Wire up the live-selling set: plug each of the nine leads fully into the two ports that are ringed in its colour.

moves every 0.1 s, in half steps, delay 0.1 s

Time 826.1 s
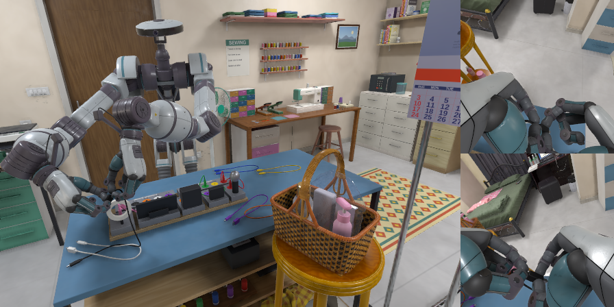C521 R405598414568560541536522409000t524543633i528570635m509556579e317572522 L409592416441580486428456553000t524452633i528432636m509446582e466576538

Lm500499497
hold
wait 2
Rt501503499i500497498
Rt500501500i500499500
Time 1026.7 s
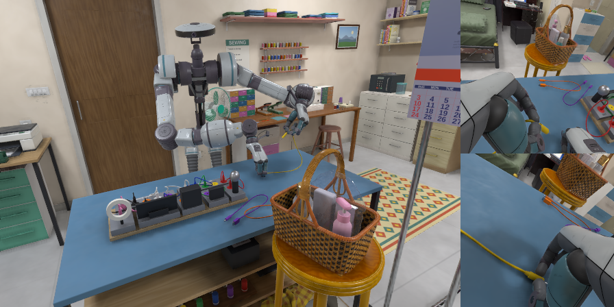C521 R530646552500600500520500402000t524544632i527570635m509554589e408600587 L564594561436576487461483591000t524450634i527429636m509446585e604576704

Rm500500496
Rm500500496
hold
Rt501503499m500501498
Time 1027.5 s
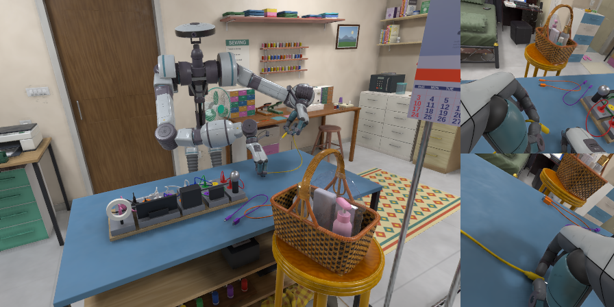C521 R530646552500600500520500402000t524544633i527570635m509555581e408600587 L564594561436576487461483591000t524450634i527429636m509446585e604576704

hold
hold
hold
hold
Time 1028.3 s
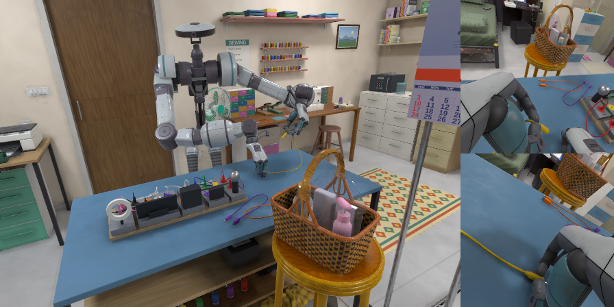C521 R530646552500600500520500402000t524544633i527570635m509555581e408600587 L564594561436576487461483591000t524450634i527429636m509446585e604576704

R497464500t501505498i501495498 L470490476501508493500e494512458
R487432493500500497500t501505498m500501498 L448482459503514489500e478542421
R473410487501502496500t501505498i501494497 L429476446503518486500e466554392
R455398480506506489500 L411472433503522480500e449562364
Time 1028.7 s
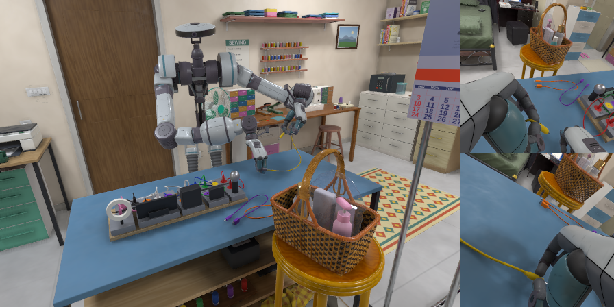C521 R529639552500600499520499402000t524545633i527570635m509555580e408598586 L559592557439578491465484592000t524450634i527429636m509446585e603579695

R443388477510510482500m500500499 L403466428500524477500e449540353
R434384473511512477500 L397464425500524477500e451516354
R432386474511514477500 L398466426500524477500e456496360
R435384474510514476500 L400466428499526476500
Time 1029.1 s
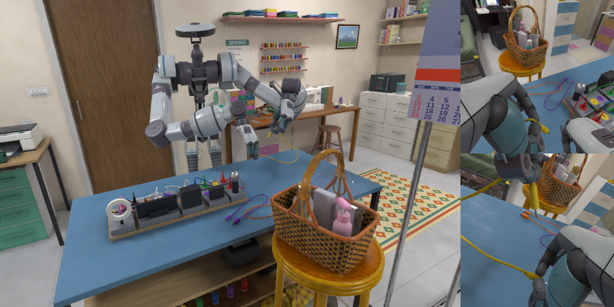C521 R519618548512599504514503401000t525545633i527570635m509556579e397594582 L541587544449586501478486597000t524450634i527429636m509446585e593588667

R436388476510512476500e445486490 L400470428497526477500
R432390474510512476500e442482493 L400472428496524479500
R425394470510514476500e439484496 L397474428496524479500
R410414466510514476500e426496506 L395482429494526477500
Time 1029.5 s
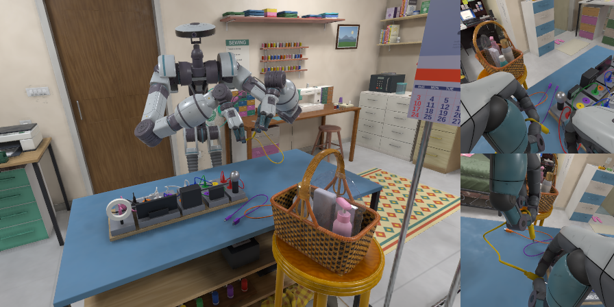C521 R507594543529595509506507400000t525545633i527570635m509556579e385591580 L522581529464593508494489599000t524450634i527429636m509446585e583584641

R395434460509512475500e412504517 L397488428493526479500
R383460456506512475500e395514531 L397496428492524480500
R377480453506512475500e388520546 L398504429492524480500
R374498453506514475500e387526556 L404528435489524480500
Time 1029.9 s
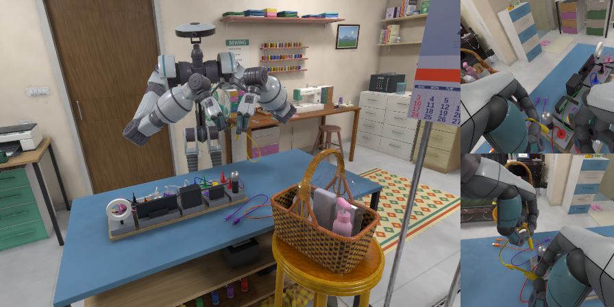C521 R487579535546588510498513401000t525545633i527570635m509556579e368591583 L502578514480598509511493599000t524450634i527429636m509446585e569579620

R374500453506514475500e390522565 L412550440489524480500
R376512454504514476500e392524573 L432584455487524482500
R377518453503512475500e398522579 L449600466487524482500
R387544457503512475500e408530589 L465618479486524483500
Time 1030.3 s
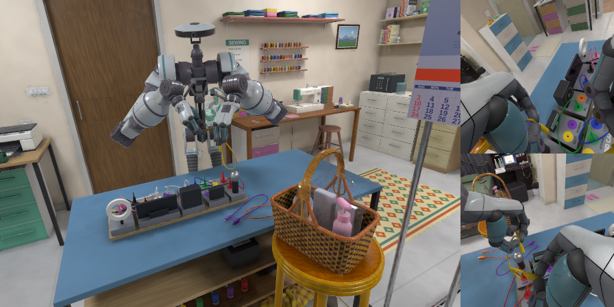C521 R462579525562578509492517402000t525545633i527570635m509556579e345596595 L484587502496600505527496596000t524450634i527429636m509446585e555577608

R400566462501514473500e422536595 L472620486487522487500
R419578470501514476500e443538593 L484608490492514491500
R441578480500510480500 L493594496
R465560487500508486500 L497564497
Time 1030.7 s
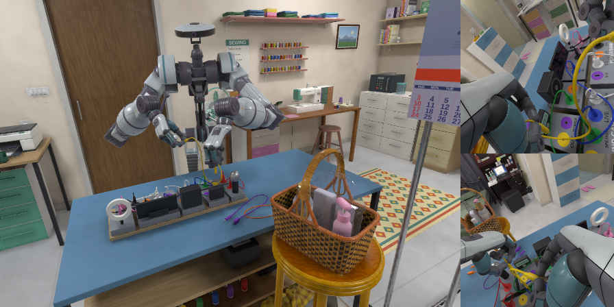C521 R442590517575566504487521403000t525545633i527570635m509556579e329602613 L479610498506600498540499591000t524450634i527429636m509446585e551585610

R480542494500506492500 L501546501499500501500
R492520497 L501522501
hold
hold
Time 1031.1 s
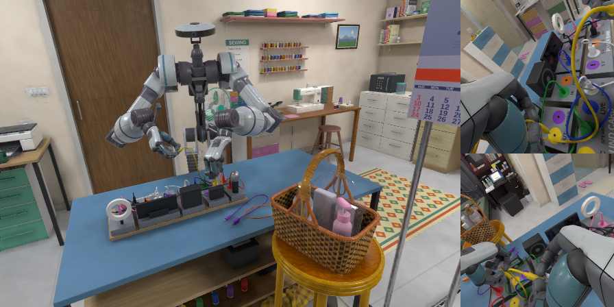C521 R436599515580560501485522404000t525545633i527570635m509556579e326606622 L478620497507600497541500591000t524450634i527429636m509446585e550589613

hold
hold
Rt501505499i501493496 L500508500497500503500
L501516501496500507500
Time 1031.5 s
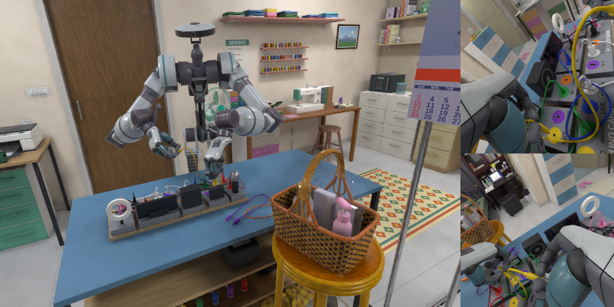C521 R436599515580560501484522404000t525545633i527570635m509556579e326606622 L478620497506600497541500591000t524450634i527429636m509446585e550589613

L501520501496500507500
L501514501
L500506500
hold
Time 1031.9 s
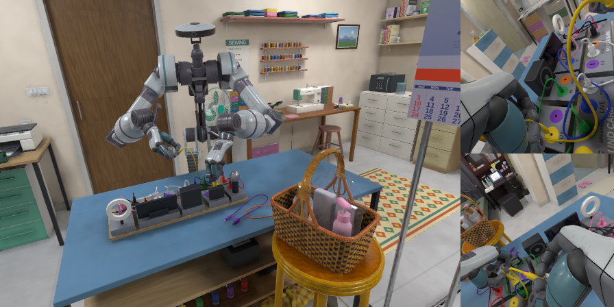C521 R436599515580560501484522404000t525545633i527569635m509556579e326606622 L478624497503600495541504591000t524450634i527429636m509446585e551592616

hold
hold
L500504500
L500508500
L501510499
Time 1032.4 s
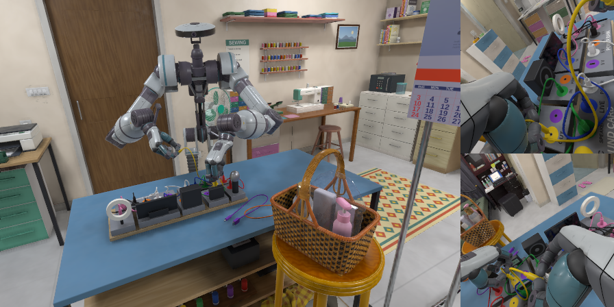C521 R436599515580560501484522404000t525545633i527569635m509556579e326606622 L478624497503600495541504591000t524450634i527429636m509446585e551592616

L501510499
L501510499
L500510500
L500506500
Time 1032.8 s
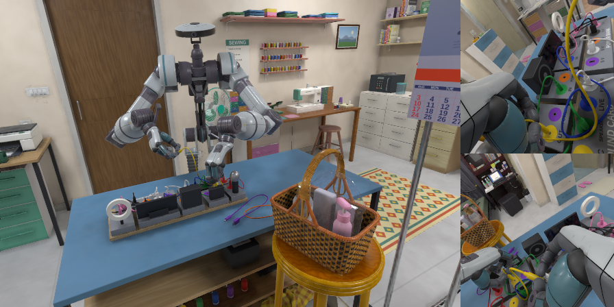C521 R436599515580560501484522404000t525545633i527569635m509556579e326606622 L479626497503600494541504591000t524450634i527429636m509446585e551593616

hold
hold
hold
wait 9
L500508500
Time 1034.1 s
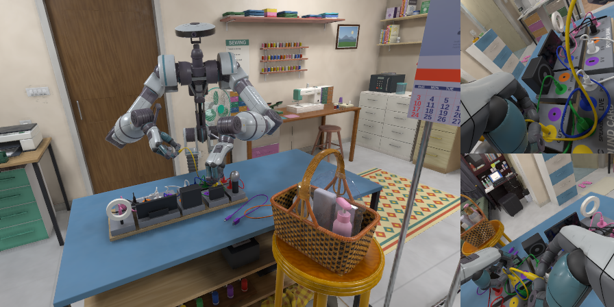C521 R436599515580560501484522404000t525545633i527569635m509556579e326606622 L479626497503600494541504591000t524450634i527429636m509446585e550593616

L500514500
L500520500
L500524500
L500526500
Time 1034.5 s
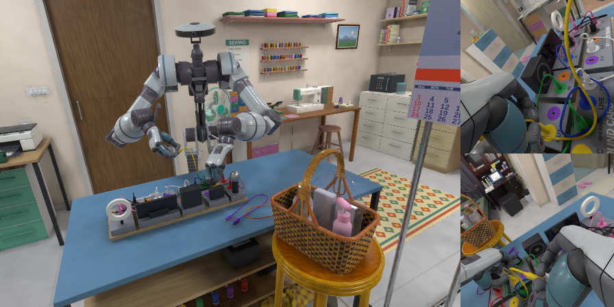C521 R436599515580560501484522404000t525545633i527569635m509556579e326606622 L478628497503600494541504591000t524450633i527429636m509446585e550593617

L500526500
L500530500t501495498i501505498m500500498
L501530501
L501530501t501493498i500506498m500499497
